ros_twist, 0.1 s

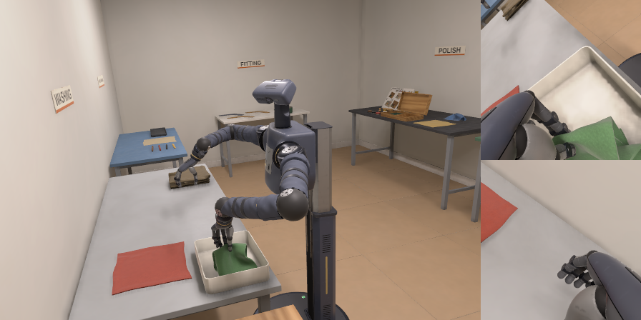R 500 -247 223, 0 0 -100, 100 1 0, 65, tips 15 7 124, 21 87 125, 4 87 125, -13 87 121, -28 90 109. L 349 226 109, -2 13 -99, -14 98 13, 5, tips 17 -30 125, 21 -50 125, 7 -50 126, -13 -47 121, -28 -49 109. Base. Camera 421 1456 835, -11 -95 -29, -99 14 -8

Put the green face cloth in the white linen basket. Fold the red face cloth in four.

right_twist: {linear: {x: 0.000, y: 0.000, z: 0.000}, angular: {x: 0.00, y: 0.00, z: 0.00}}
right_gripper: {position: 0.065}
right_thumb: {thumb_x: 0.000, thumb_y: 0.000, thumb_z: 0.000}
right_index: {index_x: 0.000, index_y: 0.000, index_z: 0.000}
right_middle: {middle_x: 0.000, middle_y: 0.000, middle_z: 0.000}
right_ring: {ring_x: 0.000, ring_y: 0.000, ring_z: 0.000}
right_little: {little_x: 0.000, little_y: 0.000, little_z: 0.000}
left_twist: {linear: {x: 0.007, y: -0.069, z: -0.067}, angular: {x: -0.03, y: -0.03, z: 0.00}}
left_gripper: {position: 0.000}
left_thumb: {thumb_x: 0.000, thumb_y: 0.000, thumb_z: 0.000}
left_index: {index_x: 0.000, index_y: 0.000, index_z: 0.000}
left_middle: {middle_x: 0.000, middle_y: 0.000, middle_z: 0.000}
left_ring: {ring_x: 0.000, ring_y: 0.000, ring_z: 0.000}
left_little: {little_x: 0.000, little_y: 0.000, little_z: 0.000}
cmd_vel: {linear: {x: 0.000, y: 0.000}, angular: {z: 0.00}}
